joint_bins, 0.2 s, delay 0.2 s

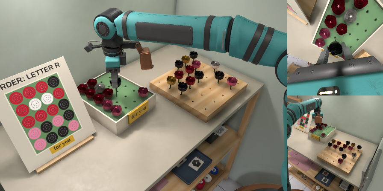R joints -24 13 83 0 84 150, 730 300 966, 0 0 -100, 81 -58 0, 40. Camera 71 706 1515, 60 -50 -63, -63 -77 1

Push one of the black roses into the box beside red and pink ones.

128 129 136 128 119 128 85
